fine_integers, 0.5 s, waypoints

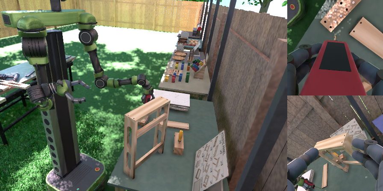R 479 -258 1397, 89 41 -20, 22 -77 -60, 54, tips 0 -36 145, 12 35 146, -12 35 146. L 526 428 1034, -1 -1 -100, 66 75 -2, 35, tips 0 25 144, 12 -27 146, -12 -27 146. Base. Camera 1154 -918 1867, -40 79 -46, 88 47 6
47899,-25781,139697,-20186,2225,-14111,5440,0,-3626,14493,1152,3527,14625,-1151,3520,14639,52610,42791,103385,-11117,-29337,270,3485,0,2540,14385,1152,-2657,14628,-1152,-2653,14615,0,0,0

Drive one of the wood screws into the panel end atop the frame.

47901,-25824,139695,-20206,2220,-14113,5431,0,-3588,14499,1151,3560,14630,-1151,3553,14643,49923,44863,98085,-10675,-29418,204,2035,0,-1394,12133,1152,927,13041,-1151,940,13019,19,45,1
